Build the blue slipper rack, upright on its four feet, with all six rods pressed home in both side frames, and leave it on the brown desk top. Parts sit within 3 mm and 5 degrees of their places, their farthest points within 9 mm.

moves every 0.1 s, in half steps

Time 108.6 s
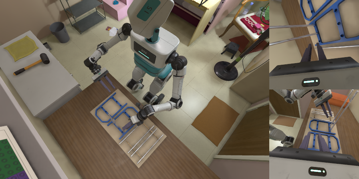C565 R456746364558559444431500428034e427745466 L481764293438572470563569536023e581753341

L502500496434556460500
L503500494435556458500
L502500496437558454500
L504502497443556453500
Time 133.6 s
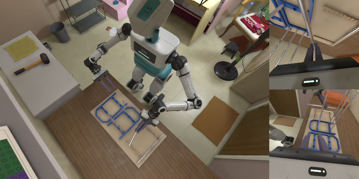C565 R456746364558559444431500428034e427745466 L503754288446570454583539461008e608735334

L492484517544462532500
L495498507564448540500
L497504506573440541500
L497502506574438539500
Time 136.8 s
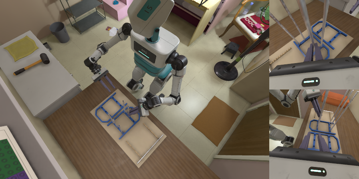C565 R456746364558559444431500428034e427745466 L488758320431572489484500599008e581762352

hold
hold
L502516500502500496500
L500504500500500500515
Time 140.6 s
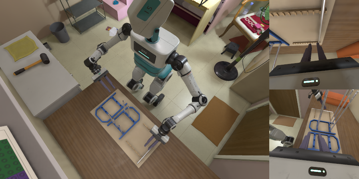C565 R456746364558559444431500428034e427745466 L523772259448569450573505432023e617733338

L513512461491508493500
L506506483
hold
L500502500500500500500
hold
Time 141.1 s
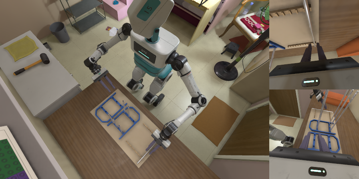C565 R456746364558559444431500428034e427745466 L525774254448569449570500429023e616733337

L500500500
L500502500
L500518500
L500536500
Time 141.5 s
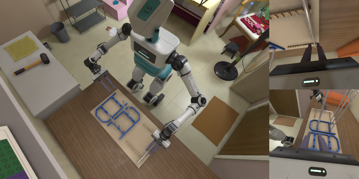C565 R456746364558559444431500428034e427745466 L525776253448569449570500429023e616733337

L500540500
L500534500
L500524500
L500514500
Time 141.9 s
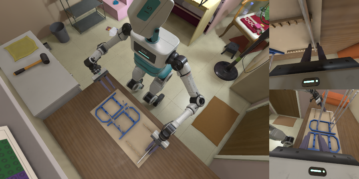C565 R456746364558559444431500428034e427745466 L525783253448569449570500429023e615736339

L500508500
hold
hold
L500498500500500500477
hold
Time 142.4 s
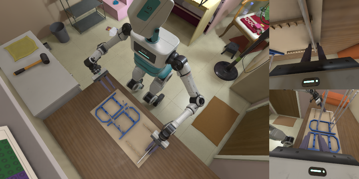C565 R456746364558559444431500428034e427745466 L525784253448569449570500429023e615736339

hold
L500500500
hold
hold
L500486502
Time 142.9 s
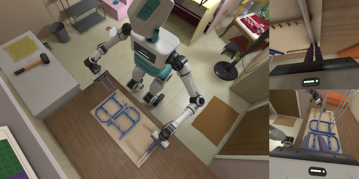C565 R456746364558559444431500428034e427745466 L525784253448569449570500429008e615736339

L497470506502498502500
L489448523509490509500
L481434540518482514500
L473428557522478517500
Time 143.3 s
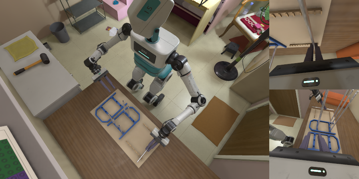C565 R456746364558559444431500428034e427745466 L522773258448569450575510435008e616734338

L467426569524478519500
L465428572524478519500
L465432568524476519500
L473448553524476519500
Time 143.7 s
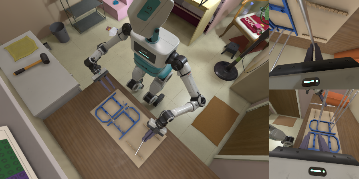C565 R456746364558559444431500428034e427745466 L515757274446570452582531453008e615734337

L484466534528474522500
L490486519546462532500
L495498507564448540500
L497502506571442543500
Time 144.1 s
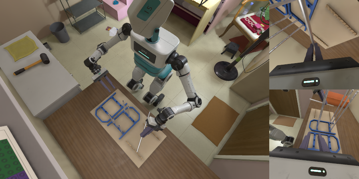C565 R456746364558559444431500428034e427745466 L512753279443572460580560494008e609739338

L497502506574440539500
L497502506576440536500
L498500504577440532500
L500500504577438528500
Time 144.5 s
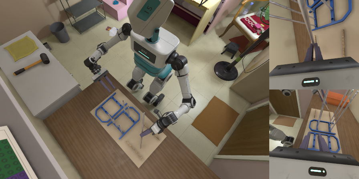C565 R456746364558559444431500428034e427745466 L512753280436573475547562562008e601745339

L497500508576440523500
L492498517558454517500
L486498529537468511500
L476496551530474506500
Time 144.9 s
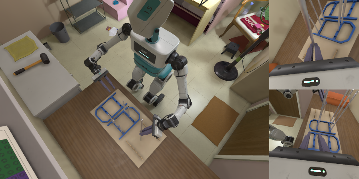C565 R456746364558559444431500428034e427745466 L510753284433573484511531595008e595749339

L467494572528476505500e473528519
L461494584528476505500
L459494586530478506500
L464500576526480505500
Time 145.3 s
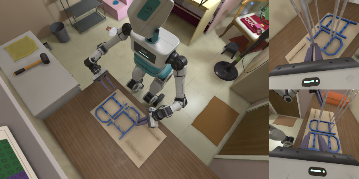C565 R456746364558559444431500428034e427745466 L502751301433573487491510599008e589755344

L470504561520484504500
L481508540512492501500
L489508521
hold
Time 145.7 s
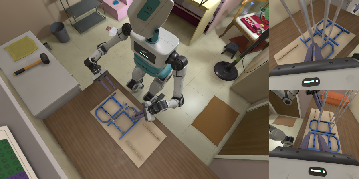C565 R456746364558559444431500428034e427745466 L497752310433573488483500599008e586758347

L500500502500500502500
L500500500
hold
hold
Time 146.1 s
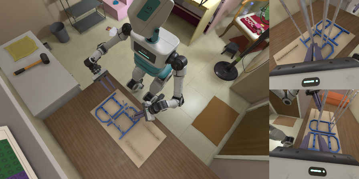C565 R456746364558559444431500428034e427745466 L497753311432573488483500599008e586758347

L500504500
L500508500
L500510500
L500512500
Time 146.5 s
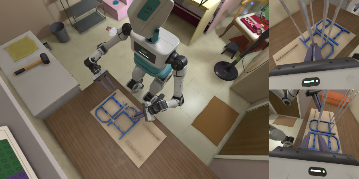C565 R456746364558559444431500428034e427745466 L497755311432573488483500599008e586759348

L500516500
L500518500502500498500
L500522500
L500528502502500496500
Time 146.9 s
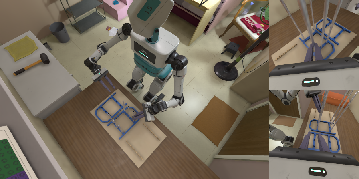C565 R456746364558559444431500428034e427745466 L497757311432572489483500599008e587760349

L500532502
L500534500503502494500
L502530500
hold
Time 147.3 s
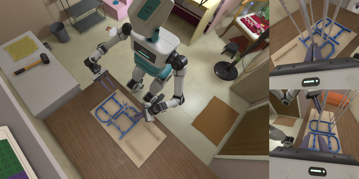C565 R456746364558559444431500428034e427745466 L497758311431572489484500599008e588760350

hold
L502516502502500496500
L500504500500500498515
L500500500500500498500
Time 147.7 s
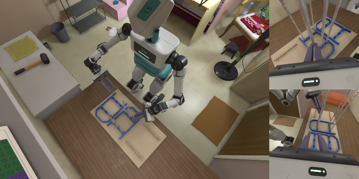C565 R456746364558559444431500428034e427745466 L497758311431572489484500599008e588760351

hold
hold
L500500500500500500500
hold
hold
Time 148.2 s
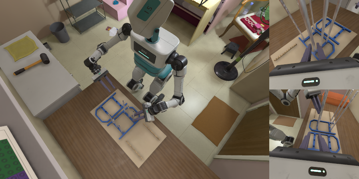C565 R456746364558559444431500428034e427745466 L497758311431572489484500599023e588760351

hold
R495508493 L500484500500502502500
R488516484502500500500 L500466500500504504500
R480526469504500502500 L500440500499506506500
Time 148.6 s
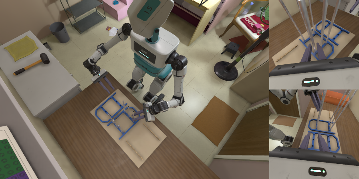C565 R455747362558559444431500428034e427745464 L497754311430571490485500599023e587759349

R473536458503500504500 L500416500499510508500
R470544452505500507500 L500402500501512510500
R466548449505502507500 L498398500501512512500
R464548447505502507500 L498396500501512512500e480448449
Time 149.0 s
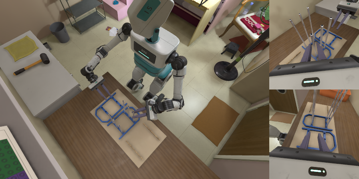C565 R447758350556564447431500428034e428743455 L497731311424564496495500600023e582751339

R466546447505500507500 L500394502499512510500e495438445
R466546449505500507500 L500400500499512510500e513428447
R466546451505502507500 L500410500501512510500e519434458
R469540454503502506500 L500432502501508508500e518450472
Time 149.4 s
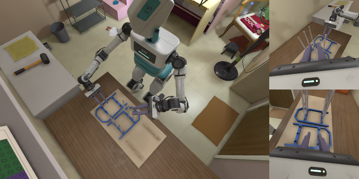C565 R441767340553568450431501427034e430738443 L497711311420560502503500600023e583736328

R475534461503502504500 L500458502499504506477e510472485
R481526472503502504500 L498480500500502504500
R488514482 L496496500
R495506493 L484500498
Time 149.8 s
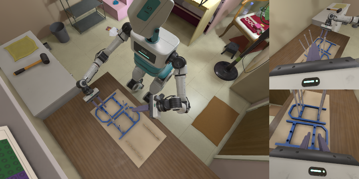C565 R437773334551570451431500428034e432734435 L496706311418558504505500600000e584732325

L466500496
L440502495
L416502492
L406502490
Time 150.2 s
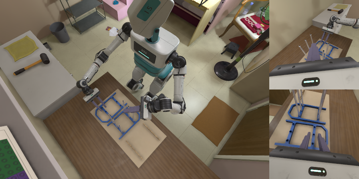C565 R437773334551571451431500428034e432734436 L481706310419558504505500600000e576730324

L404502490
L404502490
L408500491
L426500493
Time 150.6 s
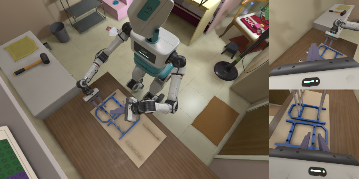C565 R437773334551571451431500428034e432734436 L461706308419558505505500600000e561725324

L450502496
L476506497
L492512497
L500516498
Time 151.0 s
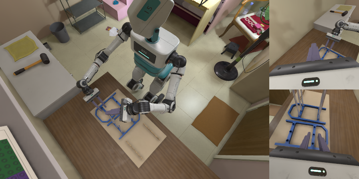C565 R437773334551571451431500428034e432734436 L456708307418558504505500600000e557725325

L502516500
L500518500500500498500
L498524498
L498534498503500494500
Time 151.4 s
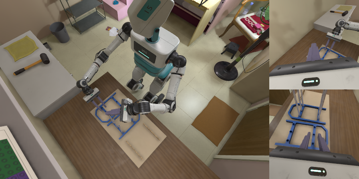C565 R437773334551570451431500428034e432734436 L456709307418556504505501600000e558726325

R498502498 L500544496503500490500
L499552496503500488500
L498554498503500488500
L498554498
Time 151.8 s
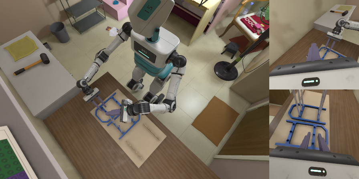C565 R437772334551570451431500428034e432734436 L456711307418556504505500600000e558727325

hold
hold
hold
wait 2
R497504496
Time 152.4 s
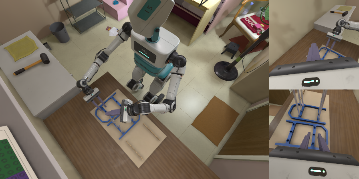C565 R437773334551570451431500428034e432734436 L456711307417556504505500600000e558728326

R495506493
R497506494
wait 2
L500558496504500484500
L500562496504500482500
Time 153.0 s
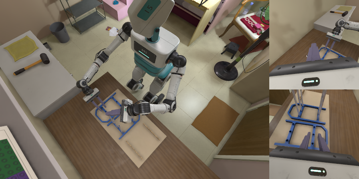C565 R437773333551570451431500428034e432734435 L456711307417556504505500600000e558728326

hold
hold
R499524496 L498532500501500490500e491506505
R499542496 L502504500500500496500
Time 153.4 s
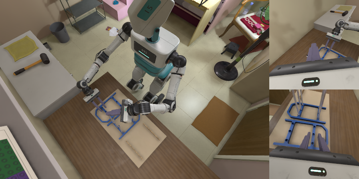C565 R436776333551571451431500428034e432734435 L456711307417556504505500600000e558728326

R498544498 L504484500500500498500
R500532500 L516466500
R502522500 L548452500
R500514500500500502466 L575454497
